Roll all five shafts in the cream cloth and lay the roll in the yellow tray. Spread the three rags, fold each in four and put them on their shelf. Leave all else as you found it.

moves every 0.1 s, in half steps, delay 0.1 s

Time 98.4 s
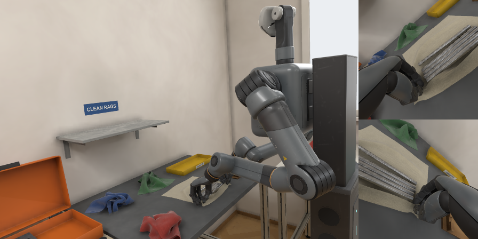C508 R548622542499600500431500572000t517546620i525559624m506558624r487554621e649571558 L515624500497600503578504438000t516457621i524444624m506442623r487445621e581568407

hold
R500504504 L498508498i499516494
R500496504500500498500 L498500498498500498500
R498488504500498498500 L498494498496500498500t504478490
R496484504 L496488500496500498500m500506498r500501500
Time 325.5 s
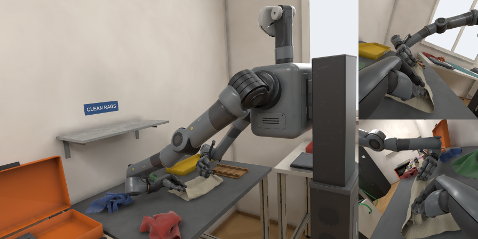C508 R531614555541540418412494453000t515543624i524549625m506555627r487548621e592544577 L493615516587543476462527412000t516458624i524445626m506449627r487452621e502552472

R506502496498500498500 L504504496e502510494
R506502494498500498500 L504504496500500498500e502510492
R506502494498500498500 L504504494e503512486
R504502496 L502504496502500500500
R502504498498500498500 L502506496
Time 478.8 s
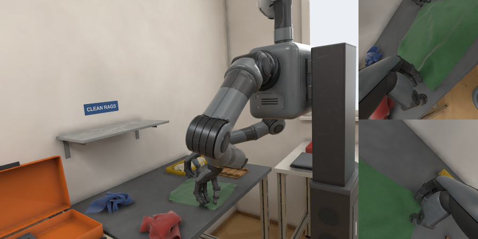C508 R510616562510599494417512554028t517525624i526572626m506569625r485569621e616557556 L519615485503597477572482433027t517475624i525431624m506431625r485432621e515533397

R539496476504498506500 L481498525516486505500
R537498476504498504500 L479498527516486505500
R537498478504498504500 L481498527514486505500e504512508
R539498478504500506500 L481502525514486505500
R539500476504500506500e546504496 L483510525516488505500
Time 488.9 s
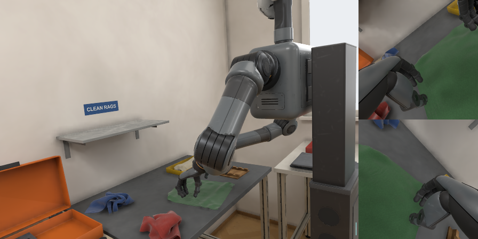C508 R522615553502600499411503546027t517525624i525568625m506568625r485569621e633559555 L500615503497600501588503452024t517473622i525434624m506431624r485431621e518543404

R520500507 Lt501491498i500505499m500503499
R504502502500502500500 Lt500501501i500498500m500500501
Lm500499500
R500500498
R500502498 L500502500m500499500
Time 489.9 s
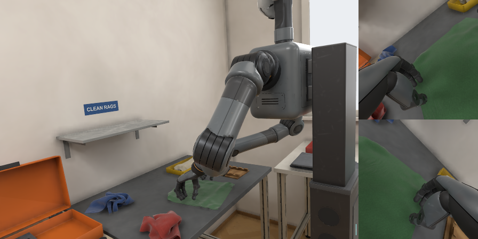C508 R525620554501600499412501548027t517525624i525568625m506568625r485569621e635559553 L500621504498600501588502452027t517475624i525431625m506431625r485431621e519544406

hold
hold
R500500502
hold
hold
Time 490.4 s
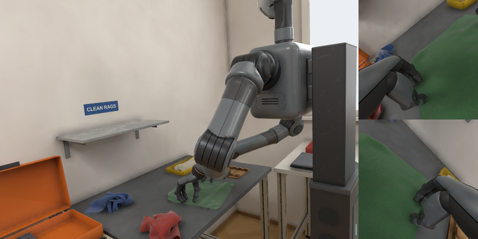C508 R524621554501600500412501548027t517525624i525568625m506568625r485569621e634559553 L500622504498600501588502452027t517475624i525431625m506431625r485431621e519544406

R500504500 L500504500
R500512500 L500512500
R500514498 L500514500
R502514500 L500514500
R502514500m500501500 L500512500t501500500
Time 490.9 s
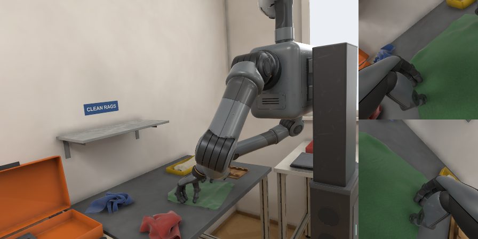C508 R524622554500600501412500548026t517525624i525568624m506568625r485569621e634559552 L500623504498600501588503452027t516475623i525431625m506431624r485431621e519545406

hold
L498510500t502501500
R502512500t500499500
hold
Rt501499500i500501501 Lt503500501
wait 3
L500508500
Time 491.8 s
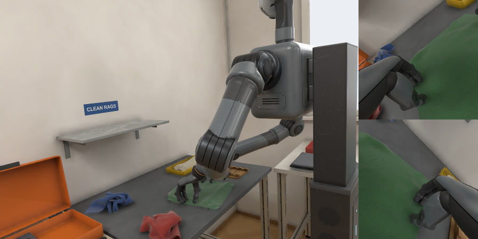C508 R524621554500600501412500548027t517525624i525568625m506568624r485569621e634560552 L500623504498600501588502452027t516475624i525431625m506431624r485431621e519545406

R502512500500500500500i500502500 L500508500500500498500
Lt503501500
hold
R502510500t500505500i500496500m500495500r500494500 Lt501495500i500505500m500505500r500505500
L500510500t499496500
Ri500495500m500495500r501494500 Lt499496500i500505500m500505500r500505500
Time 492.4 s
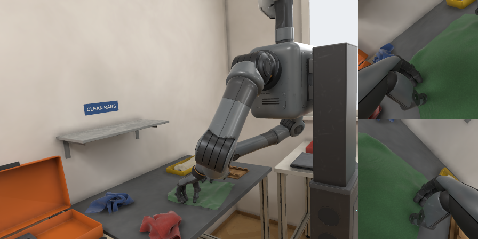C508 R524622553499600501412499548021t516528624i525565625m506564624r486564621e635560552 L500623504499600501588502452021t517473624i525436625m506435624r486436621e519545406

Rt500504500i500495500m500495500r501494500 Lt500495500i500505500m500505500r500505500
Rt500504500i500495500m500495500r501494500 L496508498t500495500i500505500m500505500r500505500
R500512502t500504500i500495500m500495500r501494500 Lt500494500i500505500m500505500r500505500
Rt501505500i500495500m500495500r501494500 L496510500t500494500i500505500m500505500r500505500
Rt501505500i500495500m500495500r501494500 Lt500493500i499505500m500505500r500505500
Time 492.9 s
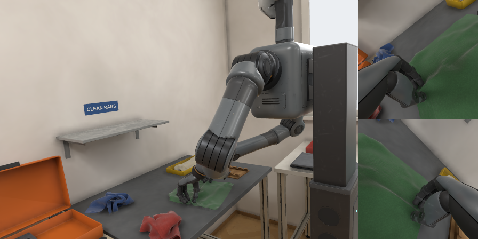C508 R524621553499600501412499548010t516532624i525558625m506558625r487556621e635560552 L500623504499600501588501452012t516470624i524442625m506442625r486443621e519545406

R500510502t501505500i500495500m500495500r501494499 Lt501492499i499506500m500505500r500505500
Rt500505500i499494500m500495500r501494499 Lt501490499i499506500m500505500r500505500
Rt500505500i499494500m500495500 L494508500t501491499i499506499m500505500r500505500
R502512502t500505500i499494499m500494500 Lt501491499i499506498m500506500r500505500
Rt501507498m500498499 L498510498m500505500
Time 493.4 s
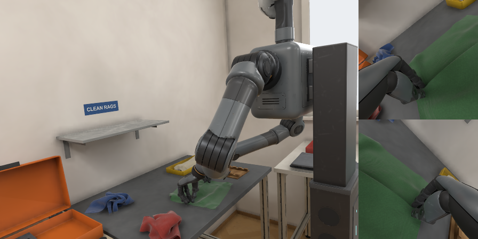C508 R524621553499600501412499548000t516536624i524552625m506552625r487548621e634560552 L500623504499600501588502452000t516464625i524448625m506450625r487450621e519545406

R504512502t503520493i499488495m500494497 Lt502485495i499509497m500503498
Rt504530487i498481492m500490495 Lt504473489i499516493m500506496
R502510502t505533484i498479490m500489494 Lt506464483i498521490m500508494
Lt506466484m500509495
R502512502
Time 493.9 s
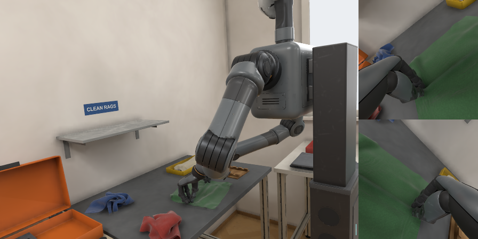C508 R524622553499600501412499548000t515538624i524551625m506551625r487548621e635560552 L500623504499600501588502452000t514460624i524449625m506451624r487452621e519545406

hold
hold
hold
L496510498
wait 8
R502500500 L498500498498500500500
R504486500 L498486498
R504468500 L498470500498500500500
R506454498498502500500 L500458500498502500500
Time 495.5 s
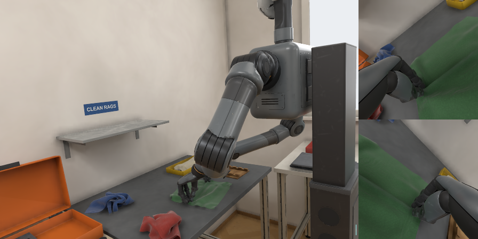C508 R525618553500600501412500548000t515538624i524551625m506551625r487548621e636560552 L500620504499600500588501452000t514460624i524449625m506451624r487452621e519544406

R510450494 L502454500
R512452491500504498500 L502452500498504498500
R512452491500506498500 L502452498498506498500e482478491
R514454489500506500500 L504454498500506500500e482476489
R519456487500508500500t506532485 L506454498500508500500
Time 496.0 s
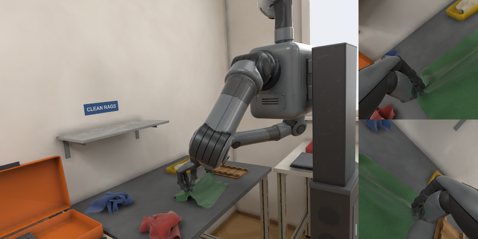C508 R528605551500600500414500552000t515538623i524551625m506551625r487548621e639559552 L500607504500600499586500449000t514460624i524449625m506451624r487452621e515539403

R523456485500510500500 L508452498500510500500
R525456485500510500500e510500496 L508452498500510500500
R523458485500508498500 L508454498500510500500
R521462485500508498500 L506456498500510500500
R519464485500508500500 L506460496500508500500
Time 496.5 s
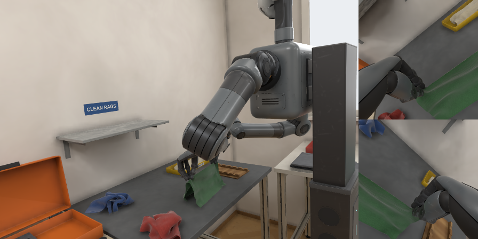C508 R535592547500600500420500560000t515539623i524551625m506552625r487548621e642560550 L503593503500600500580500440000t514460624i524449625m506450624r487452621e512532399

R516470489500508500500 L506470496500506500500
R512478493 L504478498500506500500
R506490496 L502488500
hold
R500500500
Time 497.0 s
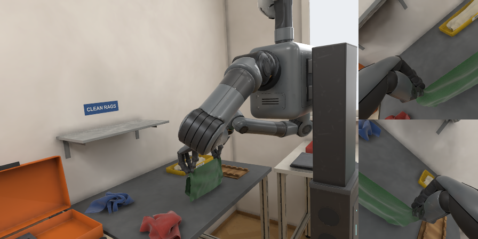C508 R537588545500600500421500562000t515539623i524551625m506552625r487548621e643560549 L503589503500600499578500438000t514460624i524449625m506450624r487452621e510529398

R500500500
hold
hold
hold
hold
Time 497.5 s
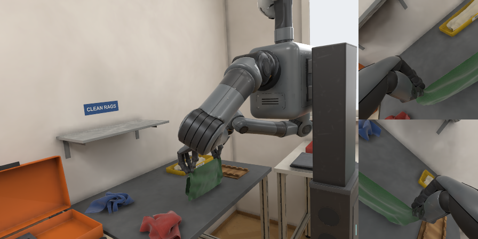C508 R537588545500600500421501562000t515539623i524551625m506552625r487548621e643560549 L503589503500600499578500438000t514460624i524449625m506450624r487452621e510529398

hold
hold
hold
hold
hold
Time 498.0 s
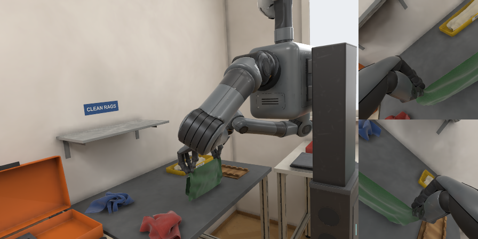C508 R537588545500600500421501562000t515539623i524551625m506552625r487548621e643560549 L503589503500600500578500438000t514460624i524449625m506450624r487452621e510529398

hold
hold
hold
hold
hold
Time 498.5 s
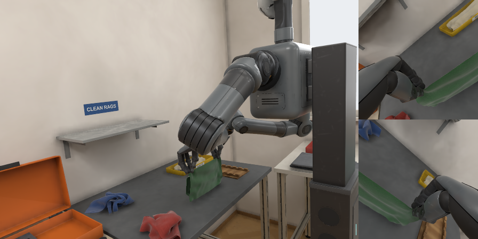C508 R537588545500600500421501562000t515539623i524551625m506552625r487548621e643560549 L503589503500600500578500438000t514460624i524449625m506450624r487452621e510529398

hold
hold
hold
hold
hold
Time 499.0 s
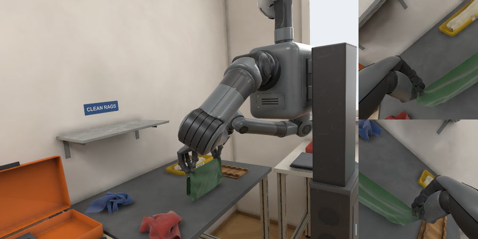C508 R537588545500600500421501562000t515539623i524551625m506552625r487548621e643560549 L503589503500600499578500438000t514460624i524449625m506450624r487452621e510529398

hold
hold
hold
hold
hold
R492510506498502498500 L494510506498500498500
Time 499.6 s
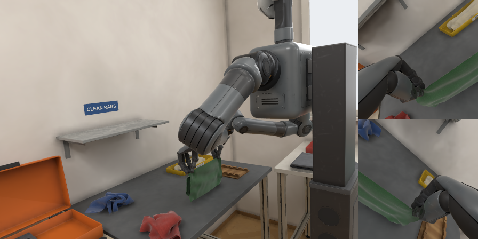C508 R537588545500600500421501562000t515539623i524551625m506552625r487548621e643560549 L503589503500600499578500438000t514460624i524449625m506450624r487452621e510529398

R483520513496502496500 L485520513496500494500
R473524523494502492500 L473526523492500490500
R463526530491502488500 L463528532491502488500e472510541
R456526536487500485500 L456528536489502486500
R454524538487500485500 L454526536487500485500
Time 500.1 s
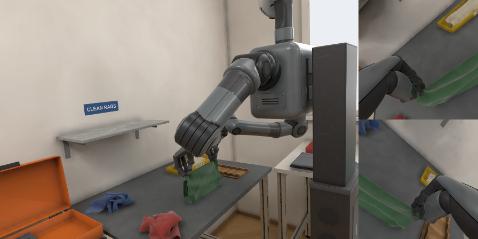C508 R530595551510599492423512562000t515539623i524551625m506552625r487548621e633560551 L496596509510599492577487438000t514459623i524449625m506450625r487452621e505532407

R454524536487500483500 L456526536487500485500
R456526536487500483500 L456528536489500484500
R461530534487500485500 L457530534489500484500
R463534532489500486500 L459532532487500485500
R463534532489502486500 L463536530487500485500
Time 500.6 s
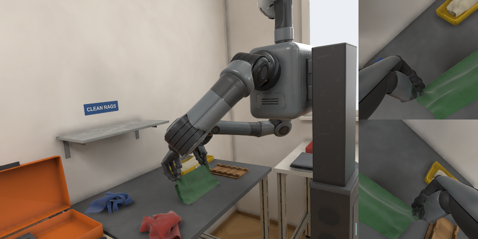C508 R519602560524595481426530560000t515539623i524551625m506552625r487548621e615557554 L485603517523595481574470440000t514459623i524449625m506450625r487452621e499536423

R463534532487502485500e435472517 L463538530487500483500
R463536530487500485500e435462531 L463536530487500483500
R463536530487500485500e432452535 L463536530489500486500
R467534533489500486500e429450525 L463536528489500488500
R469530531491500488500e428452505 L467532527489500488500
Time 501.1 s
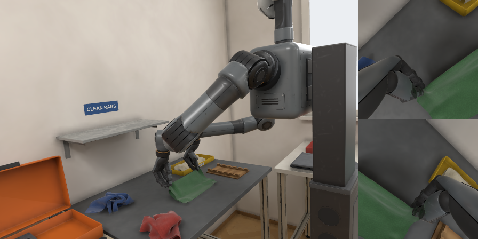C508 R509612567538587469432549555000t515539623i524551625m506552625r487548621e596546560 L476613525538587470568451445000t514459623i524449625m506450625r487452621e496538442

R477524523492502490500e438462491 L475526519490500490500
R485516515494502494500 L481518513494500494500
R494508506
R500502502500500500500 L498500500
hold
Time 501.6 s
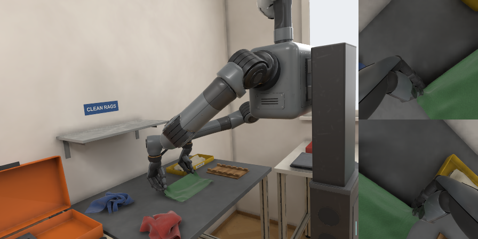C508 R504617571544582464436557552000t515539623i524551625m506552625r487548621e585540558 L471617529544582464564443448000t514459623i524449625m506450625r487452621e497537452

hold
R500500500
Rt506531486i498480491m500489495 Lm500509495
Rt504522490i499488494m500495496r500504501 Lt506479491i499512495m500504497r500496500
Rt502504498i500504500m500505499r499511501 Lt504498497i500497499m500493499r499490500
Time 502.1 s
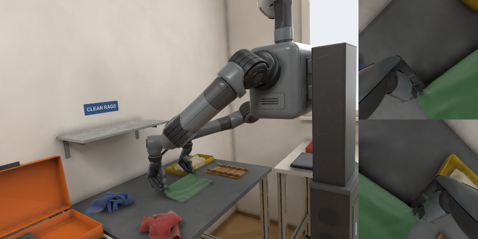C508 R505617572544583464436556552000t515539623i524551625m506552625r487548621e585540558 L471617529544583464564444448000t514459623i524449625m506450625r487452621e497538452

Rt502491500i501511500m500511500r499514501 Lt503511500i501488501m500489500r499486501
Rt502487501i501514500m500512500r499509499 Lt503514501i501486500m500488501r499491500
Ri501511499r499508499 Lt502514501i501488499m500490500r499492500
Rt500495501i500504500m500503500 Lt500506501i500495499m500495500
Rt500499500 Lt500501500i500499500
